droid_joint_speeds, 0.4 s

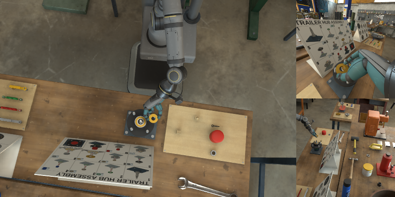R joints -11 0 0 117 119 -42 -39, 525 -10 163, 60 14 -79, 23 -97 0, 20, tips 13 16 105, 13 61 105, 5 38 53. Torso joints 503. Base. Camera 685 -26 1172, -23 -1 -97, -8 100 1

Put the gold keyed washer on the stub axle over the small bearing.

[0.12, 0.07, -0.11, 0.01, -0.05, 0.20, -0.04, 0.94, 0.000, 0.000, 0.000, 0.000, 0.000, 0.000, 0.000, 0.000, 0.000, 0.000, 0.000, 0.000, 0.000]
